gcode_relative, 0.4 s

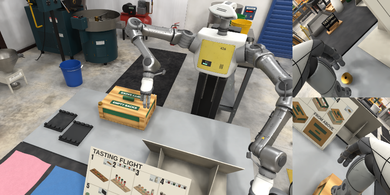R 636 -246 202, 2 0 -100, 96 27 2, 55, tips 13 15 134, 26 86 135, 7 87 135, -11 43 71. L 847 385 35, 2 0 -100, -100 8 -2, 52, tips 13 -17 134, 25 -85 135, 7 -85 135, -11 -43 71. Base. Camera 1446 162 918, -71 -37 -60, -48 88 2

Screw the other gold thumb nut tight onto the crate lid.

T1 G91 G1 X0.0 Y0.0 Z0.0 A0.0 B0.0 C0.0 S55.5
T2 G91 G1 X1.5 Y0.7 Z-13.7 A0.0 B0.0 C0.0 S51.3
